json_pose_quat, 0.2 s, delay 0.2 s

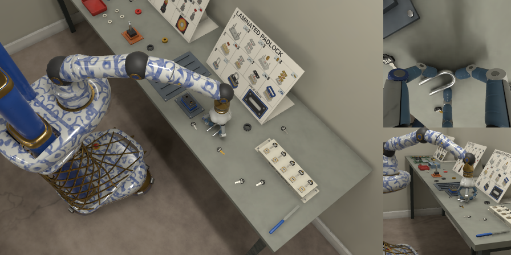R 360 -538 2, -2 1 -100, 36 -93 -2, 42, tips 0 -29 133, 22 13 131, -26 17 133. Base. Camera -271 -900 1285, 38 31 -87, 62 -78 0
{"arm": {"position": [0.360, -0.538, 0.002], "rotation": [0.007, -0.983, -0.185, 0.007], "gripper": 0.042, "thumb": [0.000, -0.029, 0.133], "index": [0.022, 0.013, 0.131], "middle": [-0.026, 0.017, 0.133]}, "base": [0.000, 0.000, 0.000]}

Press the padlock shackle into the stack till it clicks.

{"arm": {"position": [0.361, -0.531, 0.058], "rotation": [0.007, -0.983, -0.181, 0.007], "gripper": 0.027, "thumb": [0.000, -0.025, 0.132], "middle": [-0.024, 0.013, 0.132]}}
